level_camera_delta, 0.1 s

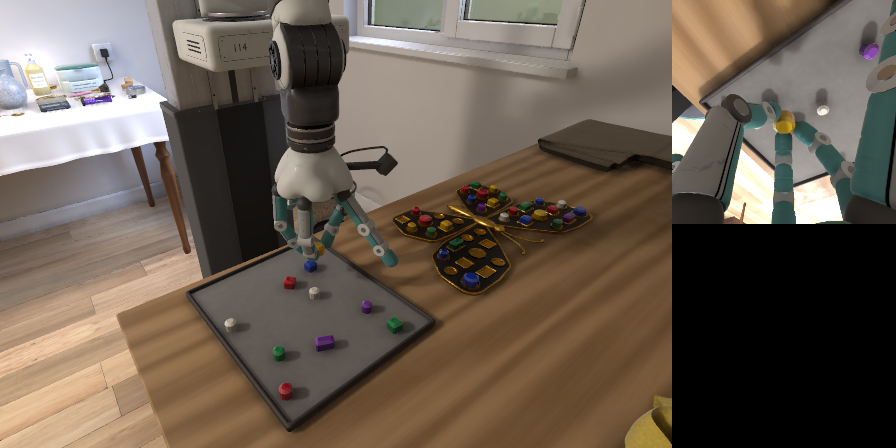R -35 322 481, -1 100 0, -74 -1 -67, 19, tips 0 -18 147, 110 -36 132, 10 14 147, -10 13 147, -110 -36 132. Camera 385, -1 52 86, 100 2 0

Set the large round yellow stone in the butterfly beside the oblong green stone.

R551500510500500499485t500502500i501500499m499498500r502497499l500500500
